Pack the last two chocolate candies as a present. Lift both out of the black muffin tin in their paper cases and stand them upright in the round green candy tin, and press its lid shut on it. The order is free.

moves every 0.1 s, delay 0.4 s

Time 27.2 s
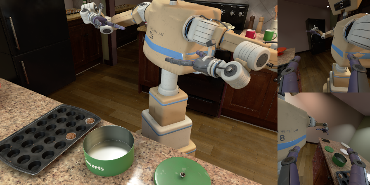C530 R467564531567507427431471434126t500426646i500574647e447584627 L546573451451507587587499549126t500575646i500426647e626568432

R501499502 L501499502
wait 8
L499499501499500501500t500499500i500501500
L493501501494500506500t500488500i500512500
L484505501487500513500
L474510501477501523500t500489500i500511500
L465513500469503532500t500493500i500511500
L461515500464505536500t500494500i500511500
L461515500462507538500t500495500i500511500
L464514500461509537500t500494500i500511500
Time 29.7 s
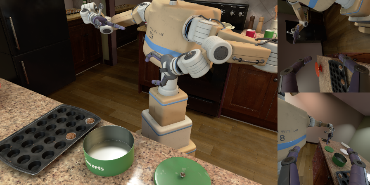C530 R467564531567507427431471434126t500426646i500574647e447584627 L512588449446544572526590465071t500549646i500462640e607560417

L470511501461528524500t500492500i500508498
L469511500460531522500t500501500i500501500
L470512501461532519500t500501495
L469512501461534518500t500500493i500496501
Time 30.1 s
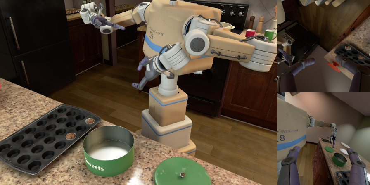C530 R467564531567507427431471434126t500426646i500574647e447584627 L498594448446560560472554421051t500538638i500471631e593556412

L469513501462535516500t500497495
L469514502463537514500t500499500i500500501
L470515501464538511500t500498501i500507498e453484511
L470517501464539509500t500498500i500499500e452484515
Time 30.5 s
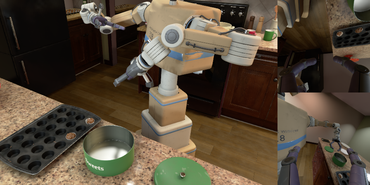C530 R467564531567507427431471434126t500426646i500574647e447584627 L485600448449573545429494430043t500533635i500474630e577550409

L470519501464540507500i500499500e451487519
L470522501466542505500t500499499i500496501e451490523
L470525501466543503500
L471529501467544500500
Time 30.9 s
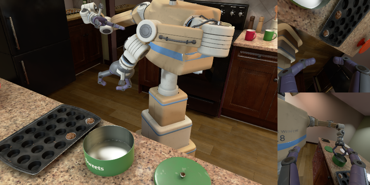C530 R467564531567507427431471434126t500426646i500574647e447584627 L472607447454584529412454491042t500531631i500473631e557545412

L473532501469543498500
L477537501473539497500
L481538501479531497500
L488532500488518498500
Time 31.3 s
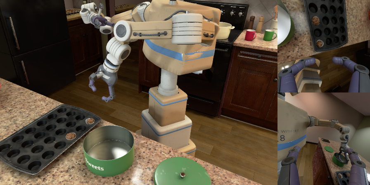C530 R467564531567507427431471434126t500426646i500574647e447584627 L459617446460591512432462563041t500529630i500472631e537540421

L495522500
L500511500
L502504500500500500500
L502499500
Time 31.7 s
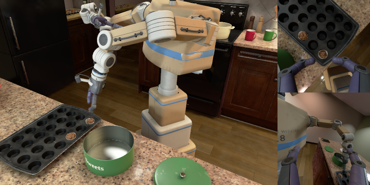C530 R467564532567507427431470434126t500426646i500574647e447584627 L448632446467594496477496597041t500529630i500471631e520543434

hold
hold
hold
L502498500
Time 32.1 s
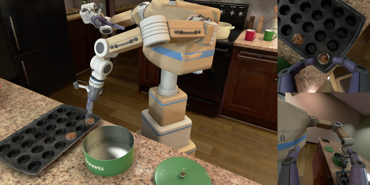C530 R467564531567507426431470434126t500426646i500574647e447584627 L446638446467594494483500599041t500529630i500471631e517546436

L503497500
hold
hold
hold
L502506500
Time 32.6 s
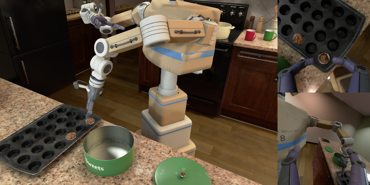C530 R467564531567507427431470434126t500426646i500574647e447584627 L446638446467594494483500599041t500529630i500471631e517546436

L503514500
L503520500
L502521500500500501500
L502518500
L502511499
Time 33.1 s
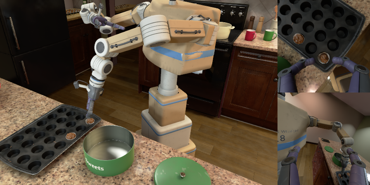C530 R467564532567507427431470434126t500426646i500574647e447584627 L447639446467594494483500599041t500529630i500471631e517547436

L502505500
hold
hold
Lt500494501i500504501
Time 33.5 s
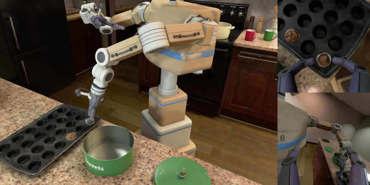C530 R467564531567507427431470434126t500426646i500574647e447584627 L447647446467594494483500599041t500529630i500471631e516552436

hold
Lt500495500
Lt500501500i500499500
Lt500501499i500503499
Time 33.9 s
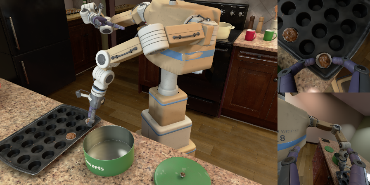C530 R467564532567507427431470434126t500426646i500574647e447584627 L447649446466594494483500599041t500529630i500471630e516553436

Lt500499498i500506498
Lt500499499
Lt500498499
Lt500497500
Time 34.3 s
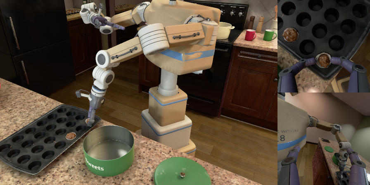C530 R467564532567507427431470434126t500426646i500574647e447584627 L447648446466594494483500599035t500525630i500473630e516553436

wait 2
L502494500i500505499
L502486500
L502474498500499500500
L504465494500497500500t500498499i500503499
L509462482500494500500
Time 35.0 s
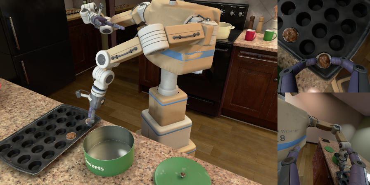C530 R467564532567507427431470434126t500426646i500574647e447584627 L447649446466594494483500599033t500525629i500475630e516553436

L513462470500491500500
L517469460501490500500
L519476454500489500500
L521484450500488499500
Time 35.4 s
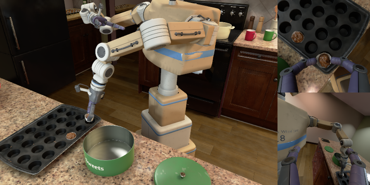C530 R467564531567507427431470434126t500426646i500574647e447584627 L448640445467594493481500598033t500525630i500475630e518547435

L521488449500488499500
L521493450500488500500
L521496450499488500500
L520500453499490500500
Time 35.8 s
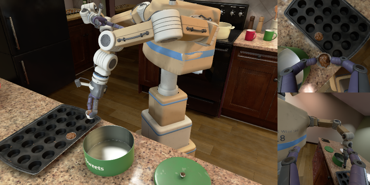C530 R467564531567507426431470434126t500426646i500574647e447584627 L454627429467594489468500595033t500525630i500475630e527540428

L518503457500491500500
L514507468500494500500
L509508481499496500500
L505504492
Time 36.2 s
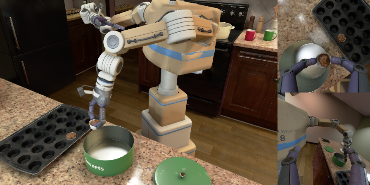C530 R467564531567507426431471434126t500426646i500574647e447584627 L462624408470594484452500588033t500525630i500475630e535540422

hold
hold
hold
hold
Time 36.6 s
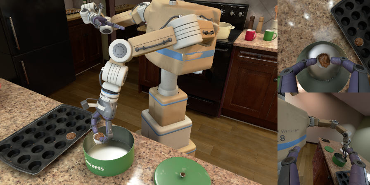C530 R467564531567507426431471434126t500426646i500574647e447584627 L468627394472594481444500583033t500525630i500475630e538543419

hold
L501499502
L500499503
hold
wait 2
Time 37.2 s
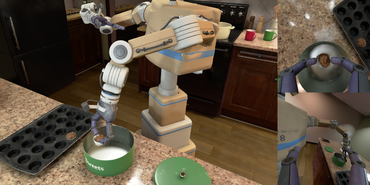C530 R467564531567507427431471434126t500426646i500574647e447584627 L468627393472594481443500582033t500525630i500475630e539543419

L502506500
L502515500
L502527500
L502536500
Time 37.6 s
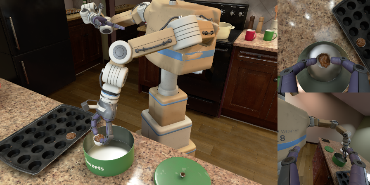C530 R467564531567507427431471434126t500426646i500574647e447584627 L468627393472594481443500582033t500525630i500475630e538543419

L502535501
L501528501
L501518501
L502511501t500499499i500502499
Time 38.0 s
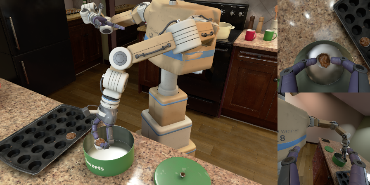C530 R467564531567507427431470434126t500426646i500574647e447584627 L468634393472594481443500582033t500525630i500475630e537547419

L501505502t500499500i500501500
L501502501t500501500i500499500
Lt500503500i500496500
hold
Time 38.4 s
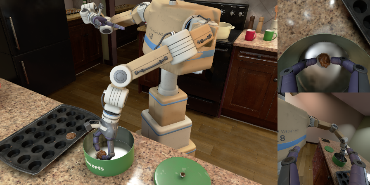C530 R467564531567507427431471434126t500426646i500574647e447584627 L468647393472594481443500582033t500525630i500475630e535554419

Lt500503500i500497500
hold
hold
hold
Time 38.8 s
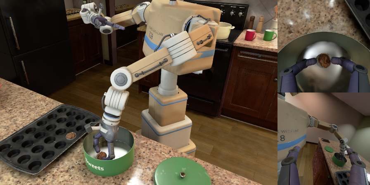C530 R467564531567507427431470434126t500426646i500574647e447584627 L468648393472594481443500582035t500526630i500474630e535555419

Li500500501
L502497501
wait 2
L501499501
hold
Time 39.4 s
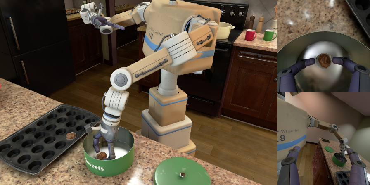C530 R467564531567507427431470434126t500426646i500574647e447584627 L468649393472594481443500582041t500529630i500472630e535556419

L501494501
L501486501
L500474502
L497462505500501500500
L488460512500502500500
L475468522500504500500
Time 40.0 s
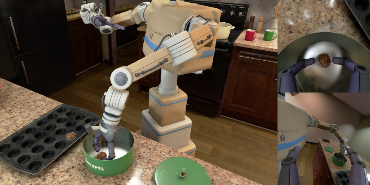C530 R467564531567507427431471434126t500426646i500574647e447584627 L468646393472594481443500582041t500529630i500472631e536554419

L464478530500505500500
L459488534500506500500
L458495535500507500500
L460502534500507500500
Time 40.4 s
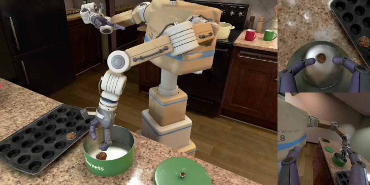C530 R467564531567507427431470434126t500426646i500574647e447584627 L464633396471594481445500584041t500529630i500472631e536548420

L463509532500506500500
L468517528500505501500
L476520522500504501500
L488518511499502501500
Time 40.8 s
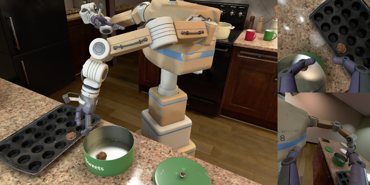C530 R467564531568507427431471434126t500426646i500574647e447584627 L447630409470594484453500588041t500529630i500472631e522547431

L497512505499501501500
L502505501
hold
hold
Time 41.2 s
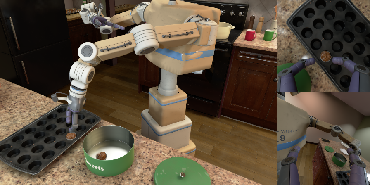C530 R467564532567507427431471434126t500426646i500574647e447584627 L434637420469594487459500591041t500529630i500472631e508557447

hold
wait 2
L506499500
hold
hold
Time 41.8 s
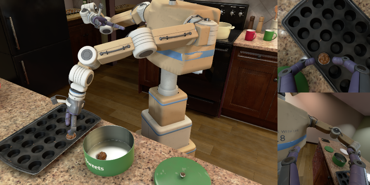C530 R467564532567507426431470434126t500426646i500574647e447584627 L432640420469594486460500592041t500529630i500472631e507561451

hold
hold
L504504501
L505511501
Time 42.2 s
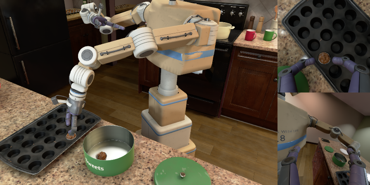C530 R467564531567507427431470434126t500426646i500574647e447584627 L433640420469594486460500591041t500529630i500472631e507560450

L505516501
L504517501
L503513502
L504509502
L504504501
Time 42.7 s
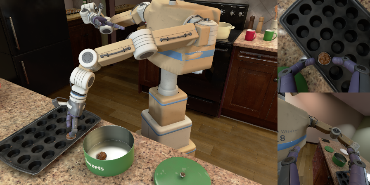C530 R467564532567507427431470434126t500426646i500574647e447584627 L433643420469594486460500591041t500529630i500472631e507562450

L504500501
hold
L504500501t500495500i500504500
hold
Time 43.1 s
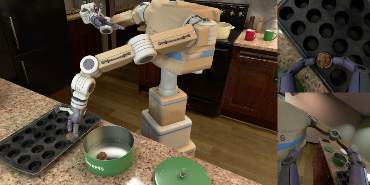C530 R467564532567507427431470434126t500426646i500574647e447584627 L433648420469594486460500591040t500529630i500472630e507567452

hold
Lt500502500i500500501
Lt500500499i500503500
Lt500499499i500505499
hold
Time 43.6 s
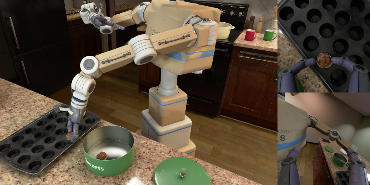C530 R467564532567507427431470434126t500426646i500574647e447584627 L433649420469594486460500591036t500526630i500474630e506568452

Lt500496499i500505499
Li500504499
hold
hold
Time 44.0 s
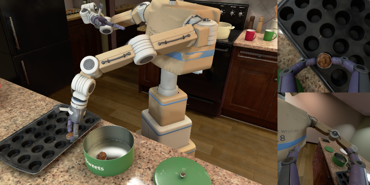C530 R467564532567507427431470434126t500426646i500574647e447584627 L433649420469594486460500591035t500527629i500475630e506568452

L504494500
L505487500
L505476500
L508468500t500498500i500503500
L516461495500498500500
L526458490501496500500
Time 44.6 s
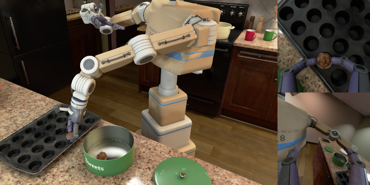C530 R467564532567507427431470434126t500426646i500574647e447584627 L433648420469594486460500592033t500526629i500476630e506567452

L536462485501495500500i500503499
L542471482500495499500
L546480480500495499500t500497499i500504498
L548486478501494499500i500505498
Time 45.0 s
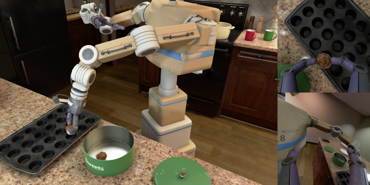C530 R467564532567507427431470434126t500426646i500574647e447584627 L435637419469594485459500591033t500525630i500476630e510555445

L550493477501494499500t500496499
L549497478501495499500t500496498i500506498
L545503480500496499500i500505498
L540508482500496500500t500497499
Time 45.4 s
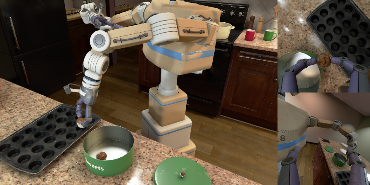C530 R467564531567507427431470434126t500426646i500574647e447584627 L451624412469594483452500588033t500525630i500476630e525542429

L528511488500497500500i500504499
L516511494500498499500
L506507499
hold
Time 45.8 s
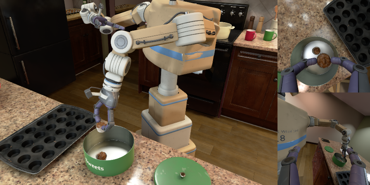C530 R467564531567507427431470434126t500426646i500574647e447584627 L471623403471594482446500584033t500525630i500476630e543541418

hold
hold
L502498501
hold
